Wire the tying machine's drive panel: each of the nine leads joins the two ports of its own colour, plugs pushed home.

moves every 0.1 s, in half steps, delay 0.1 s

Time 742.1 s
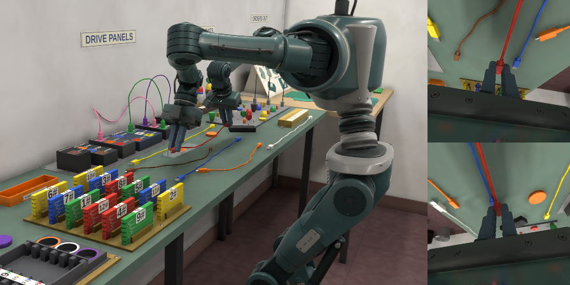C516 R515606667519590538409502542011e547534704 L473606585483591462590499457011e485526538

R457558481 L468556475
R472554489501500502500 L481550487
R486544494 L490540494
R495528498 L496524497
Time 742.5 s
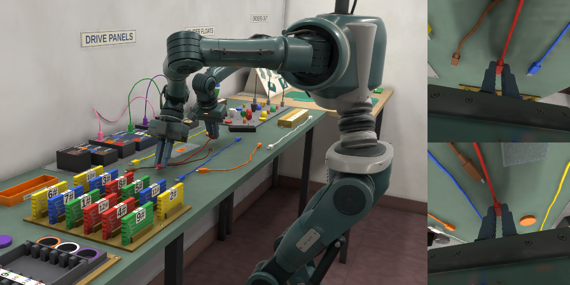C516 R504617662520591538409502542011e541540693 L465617579483591462591500458011e485531536

R498516501500500500517 L499512498500500500517
R501506502500500500500 L500504500
R500502500
hold
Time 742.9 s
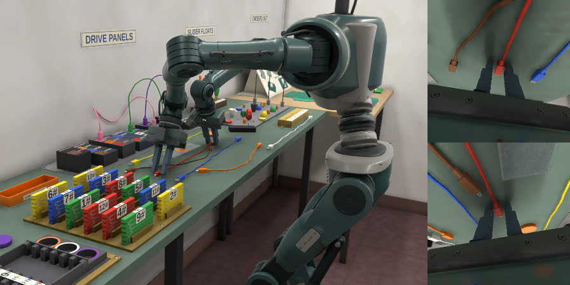C516 R504621662519591538409502542025e541543692 L464620578483591462591500458025e485533536

hold
hold
R500492500 L501492502
R501484502 L503478501501500502506
R504466500 L505456502501502502500
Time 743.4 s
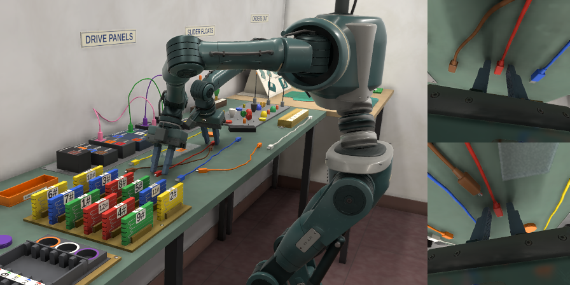C516 R504621662519591538409502542028e541543692 L464620578483591462591500458028e485533536

R511450499498500501506 L511434504499508503500
R519434498496500502500 L522416505495514504500e506450488
R528424498496500502500e516454532 L533410509494518505500
R538426495495500503500e518454533 L545426511493526508500
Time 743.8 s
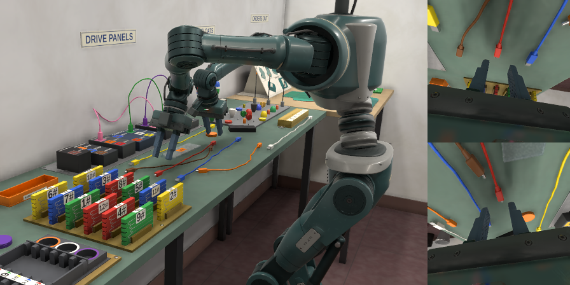C516 R506610662518591537409502542034e542537696 L467606579478590462588501453034e486525533

R546436494493500503500e524462537 L555450513490534511500e500480500
R561460493491500504500e531478541 L567478519487544515500e494488534
R573482491489500505500 L574498524485550516500
R584500491487500504500 L572506530486554518500
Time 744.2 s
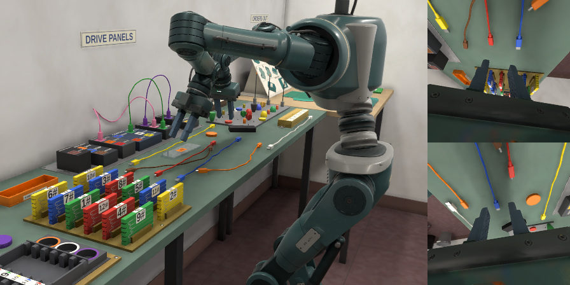C516 R516597660515594532409501542034e547529704 L479595582461585464573504432034e486519536

R588510489487500504500 L566512531488552517500
R586516490487502504500 L558526523489544514500
R575524490487502506500 L550540516490538511500
R556534493489500505500 L539556508493528508500
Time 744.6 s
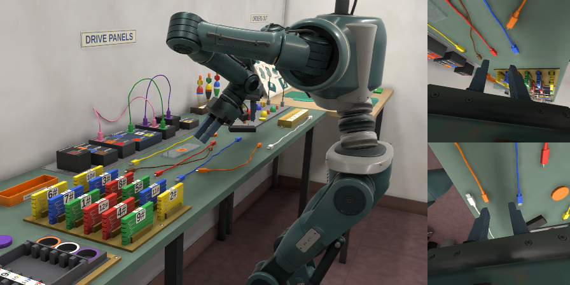C516 R535598658511597522409501542034e556531714 L494598588439575475542504409034e483521553

R537542493492500502500 L529564500495516504500
R518536496496500500500 L518552496498510501500
R506524499 L512534497500506500500
R503512501498500501500 L505516497
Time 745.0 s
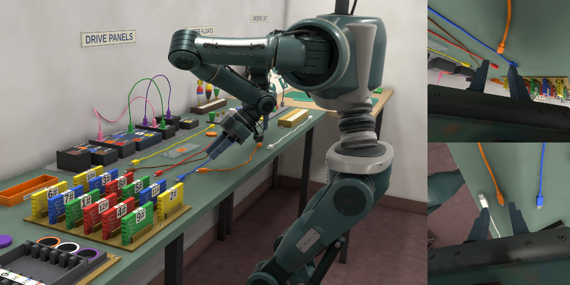C516 R544606657508598516409501542034e561537718 L500610589432571482527501404034e484532564

hold
hold
L500500500
L500502500498500501487
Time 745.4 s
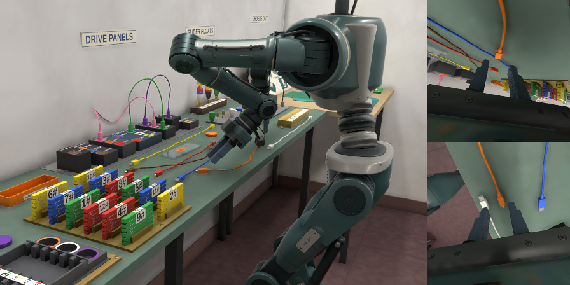C516 R544607657508598515409501542034e562538718 L501612588432571483526502404034e484534565

L493506499
L486512498498498501500
L479522497500496500500
L477528498499496498500
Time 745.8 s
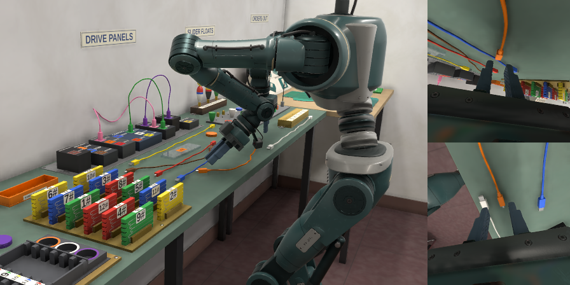C516 R544607657508598515409501542034e562538718 L499614588432571481527501404021e484534565

L483528497
L489524496
L495518498
L497512499
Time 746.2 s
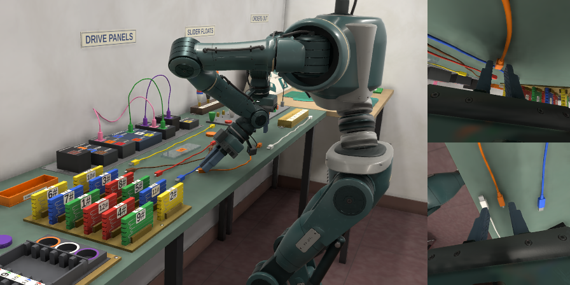C516 R544607657508598515409501542034e562538718 L495619587432571480529500404021e484537563

hold
hold
L500504500500500500479
Le502498508
hold
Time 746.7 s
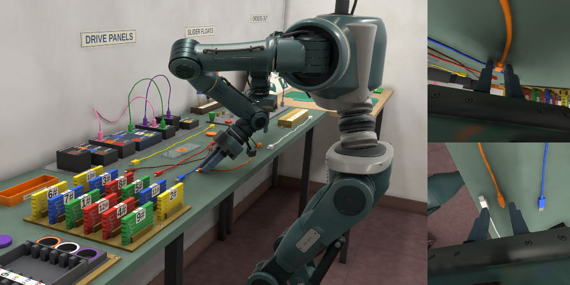C516 R544607657508598516409501542034e562538718 L495620588432570480529500404019e484537564

hold
hold
hold
R500502500505500497500 L499502498498500496500
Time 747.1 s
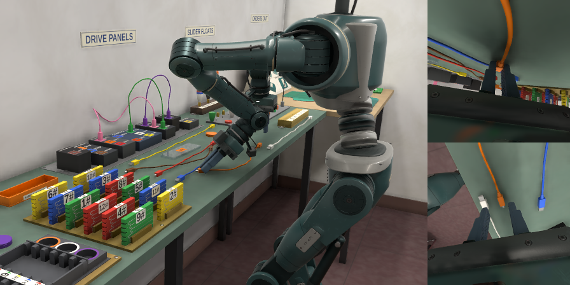C516 R544607657508598515409501542034e562537718 L495620588432570480529500404011e484537564

R500506500513500494500 L499498498501500493500
R500510500523500489500 L499494498505500482500
R500512500532500484500e437500439 L501490497508500470500e494470423
R502514499540498481500e429496421 L504490500511498459500e497486382
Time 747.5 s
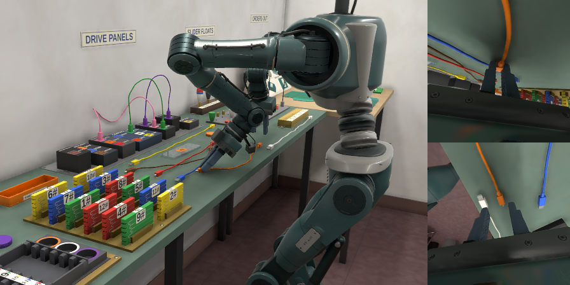C516 R544609657514595528409501542034e556538714 L495619587439577481529500404011e483534561

R502514499544498481500e427486408 L504492500514498451500e511506357
R502514499542500482500e434478403 L504494500516500450500e522502370
R500512500538500482500e450488415 L504494500515500453500
R500508500527500487500e470504437 L504492503510500466500
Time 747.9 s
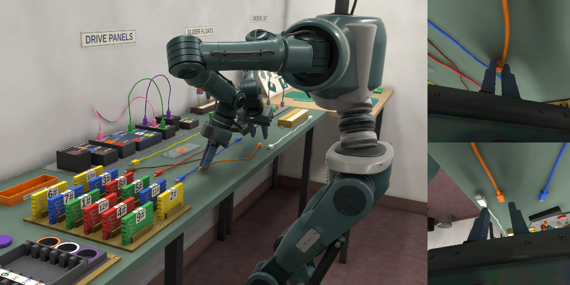C516 R544612657526579556409501542034e541535695 L496617587470595491529500404011e485533534

R500506500516500492500 L501494502506500480500
R500504500507500497500 L501498502504500489500
hold
hold
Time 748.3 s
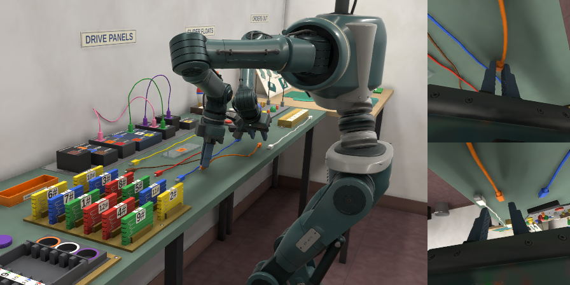C516 R544613657531570564409501542034e537536686 L497616588484599496529501404011e488530526

hold
R501506506500496500487
R502512514500492500500
R503520521500490500500
R502526523498490501500
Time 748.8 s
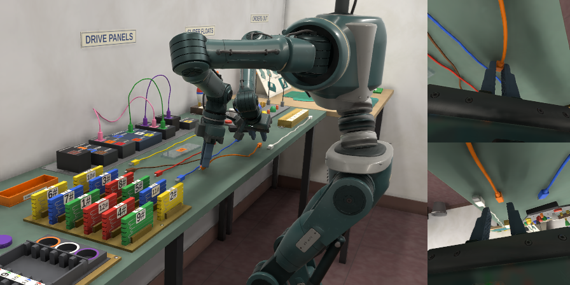C516 R544614658529570565408501539024e537537686 L497616588484599496529500404011e488530526

R504528518
R503524510500498500500
R502518504
R501510502
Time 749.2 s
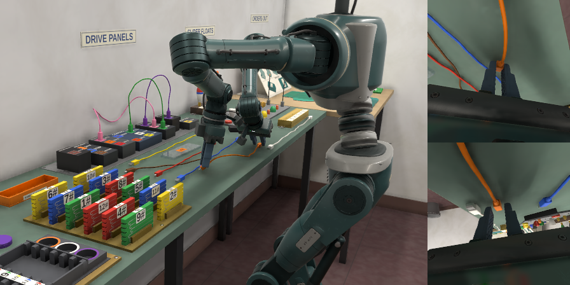C516 R545620662525571566406501535021e538539688 L497616588484599496529500404011e488530526

R501506502
R501504502500500500479
hold
hold
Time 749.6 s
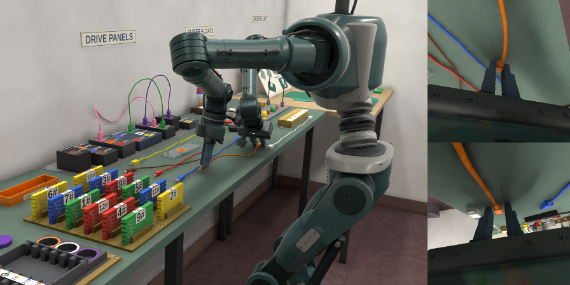C516 R545621662525571566406501535020e538540688 L497616588484599496529500404011e488530526

hold
hold
hold
R502496499498500501500 L503490501499496498500
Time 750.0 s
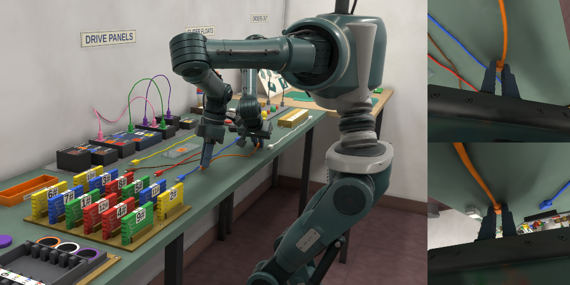C516 R545621663525571566406501534011e538540688 L497616588484599496529500404011e488530526

R501486497497502504500 L507478501501490497500
R497468495497506508500 L511462504505478493500
R495452489496510511500 L512446507507466488500
R492442488493514517500 L506436513508458485500
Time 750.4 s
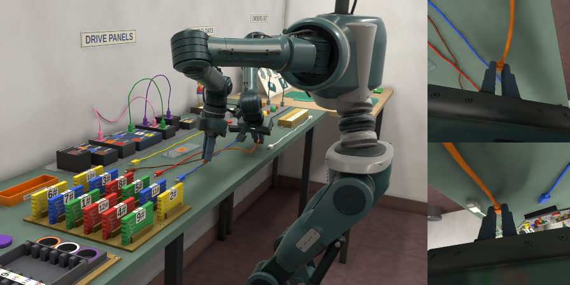C516 R545616662524573564407498537011e538537689 L498610589488599496540501409011e488529524

R486436489491518522500 L502434517510454484500
R475432490489524528500 L494436520512450483500
R467430491488526530500 L490442520512448483500
R460436495485528534500e526446532 L484458521515446486500
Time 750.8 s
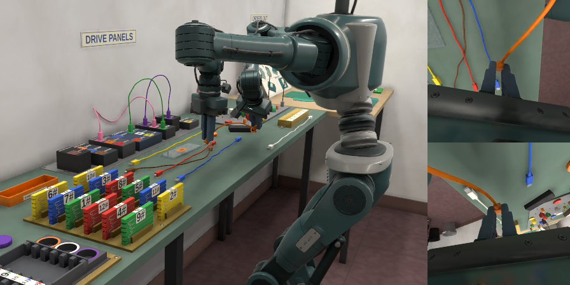C516 R540602659519581555416485551011e541528695 L498596593501600503570502429011e491524519

R457448498484530536500 L475474523516446488500
R455464504485530538500 L470484521517448490500
R452480510485530538500 L467492523518448491500e509504482
R451490513484530536500 L467496523520448495500e510502484
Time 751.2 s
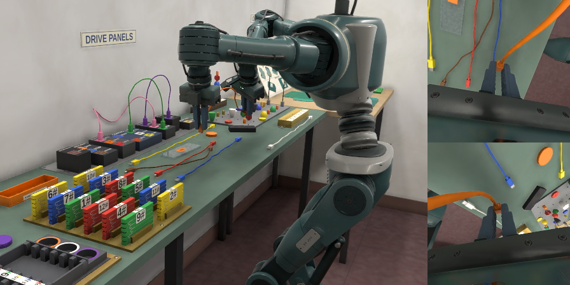C516 R531592659505590542436471571011e548518703 L493590597506598517593501462011e493525515

R451494514484530536500 L467498523521448497500e510506484
R452494516485530538500 L466496521521448499500e511508481
R452494516485532538500 L464494522522448500500
R451496514485532538500 L466496521521448501500
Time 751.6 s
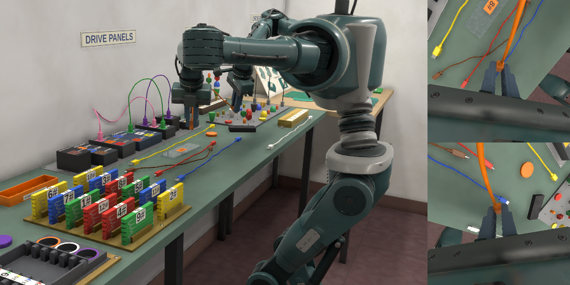C516 R520590662488594532464465586011e554517710 L485589602499594534600501501011e495526511

R451496514485530538500 L467496523520448504500
R451494514485528538500 L465494524520448506500
R452494516485530538500 L464494522521446508500
R452494516485530538500 L464494522520446510500
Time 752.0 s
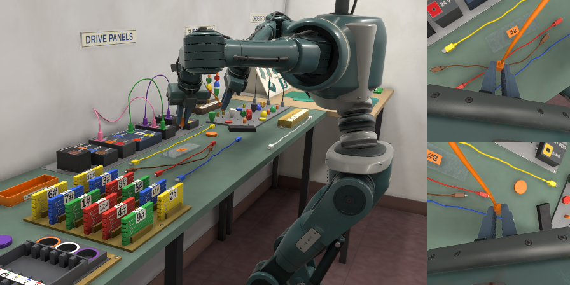C516 R510589666468591527494470595011e559520715 L477588607481588544592500540011e496528510

R451494514485530538500 L464494522517446512500
R451494514483530539500e507514505 L466494521515446513500e480508532
R452494516482530537500e508520507 L466494521516448515500e475508541
R457492516486528536500 L466494521515450517500
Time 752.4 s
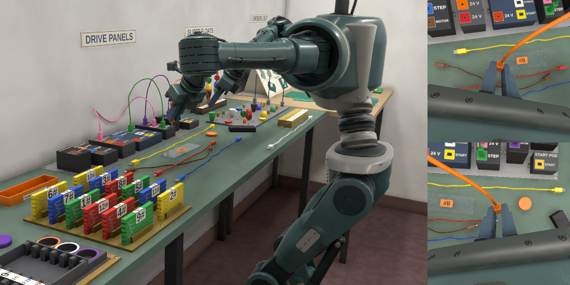C516 R499588669449582526524484596011e562524718 L470587611456579542569500572011e493530514

R460494515489524532500 L468494517512452516500
R471496509491518522500 L475494512510464511500
R482498504494512514500 L486496507505478506500
R492498502 L495498503502490504500
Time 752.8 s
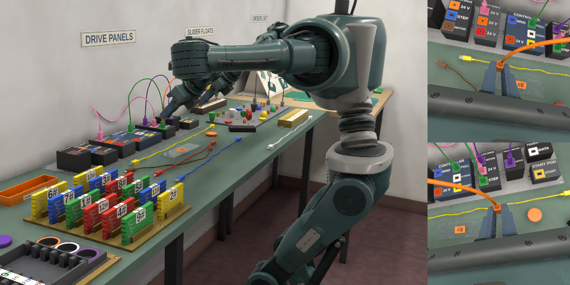C516 R492587672438573529541498591011e562529719 L464586615437571532544499590011e488533524

L498500501
hold
R500500500500500500500
hold
B500503500
B500507500
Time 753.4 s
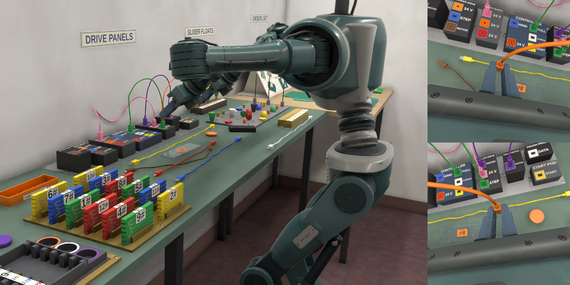C516 R491587672437572530542500591011e562530719 L463586615436570530542499591011e488534526

B500513500
B500518500
B500522499
B501526499
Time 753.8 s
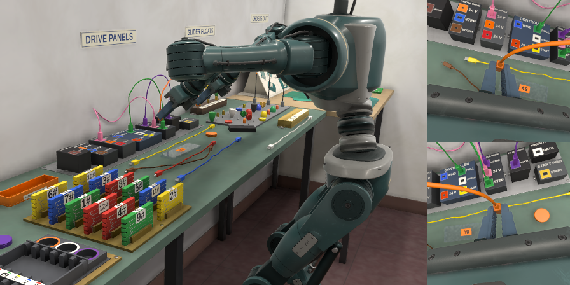C516 R489587667437572530542500591011e560530714 L461586610436570530542499591011e486534521

B501529500
B501532500
B501534500
B501536499
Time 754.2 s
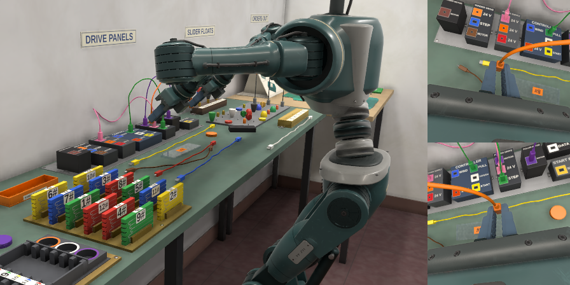C516 R483587656437572530542500591011e554530703 L456586599436570530542499591011e480534510

R500500500 B501537499
B501537499
B501535500
B501534500
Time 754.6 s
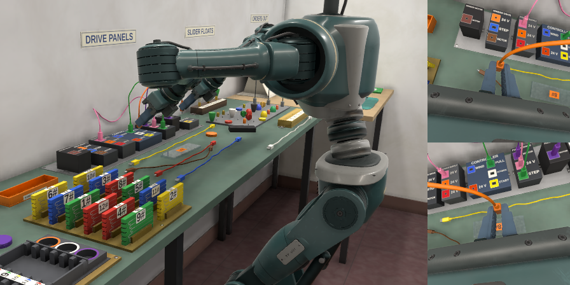C516 R476587642437572530543500591011e547530689 L448586585436570531542499591011e473534496

B501532500
B500529499
B500526499
B501522500
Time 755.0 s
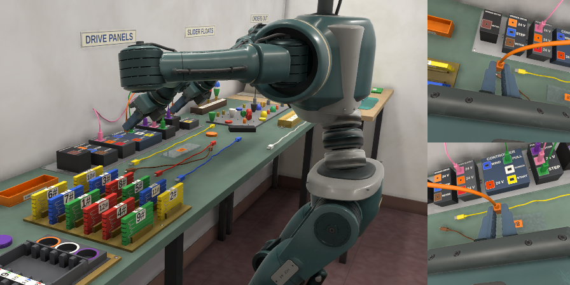C516 R470587629437572530543499590011e541530676 L442586573436570531543499591011e466534483

B501517500
B500513500
B500508500
hold
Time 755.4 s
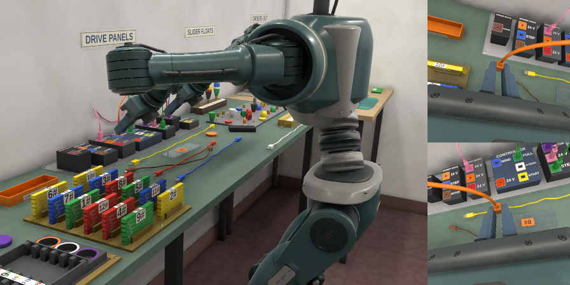C516 R467587622437572530543500590011e538530669 L439586566436570531543499590011e463534476

hold
hold
hold
hold
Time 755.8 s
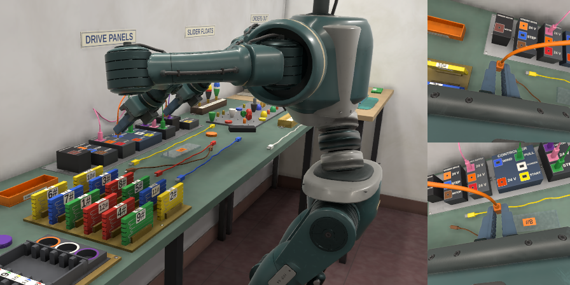C516 R466587622437572530543500590011e538530668 L438586565436570531543499590011e462534476

hold
R498500501 L499500503
R493500503 L491502509
R485498510 L481504520
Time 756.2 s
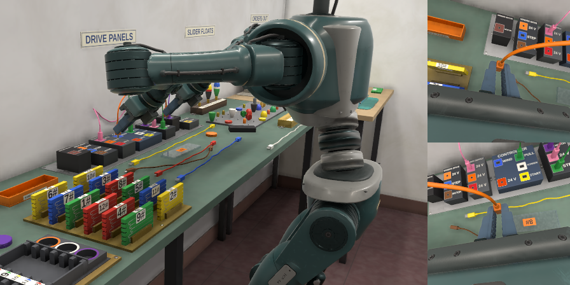C516 R466587622437572530543500590011e537530668 L438586565436570531543499590011e462534476

R467498520 L465506539
R454496529 L449510556
R442496537 L439512567e485506565
R433494541 L434514571e486502569
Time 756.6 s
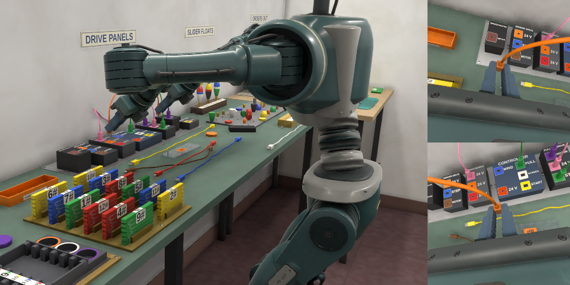C516 R458587627437572530543499590011e537530668 L429587575436571530542499591011e460535483

R430494543 L434512571e490506576
R430494540 L434512571e493508579
R438502537500498500500e482498486 L434514571500500500500e498510579
R447512532 L437516568e503514576
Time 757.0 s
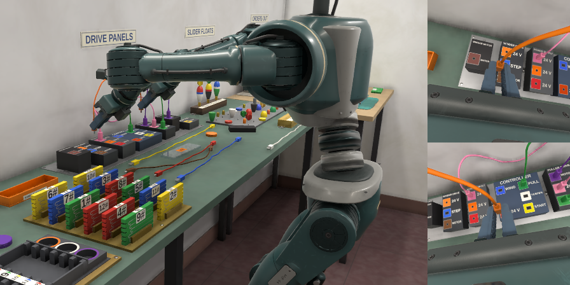C516 R443586636437572530543499590011e535530666 L414590591436571530542499591011e458536499

R460524524 L447526556e507518565
R476534514 L460536541
R486534507 L475544523
R493528503 L487542511
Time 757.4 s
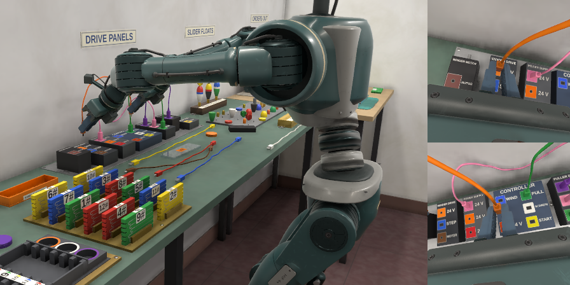C516 R435591641437572530542499591011e531532663 L404596602436571530542499591011e459540514

R498520501 L495532503
R500512500 L500518500
hold
R502502499
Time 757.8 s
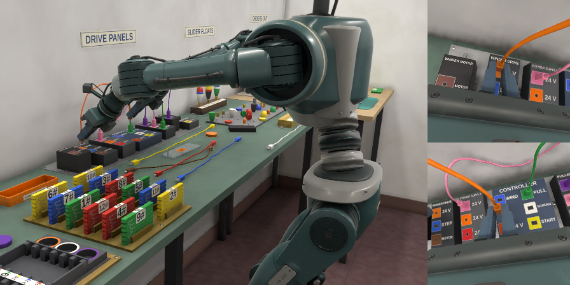C516 R435595641437572530542499591011e531535663 L403602602436571530542499591011e460544517

hold
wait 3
L498500501
hold
L501500502
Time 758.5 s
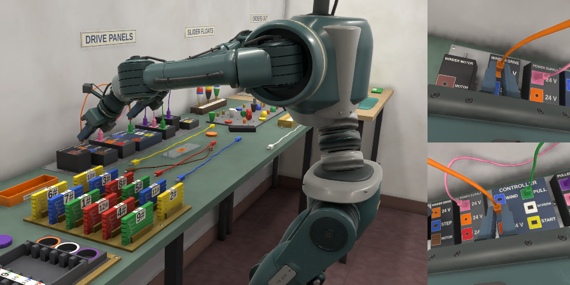C516 R435595641437572530542499591011e531535663 L403602602436571530542499591011e460544517

hold
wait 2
L499504498
L499510498
L496514497
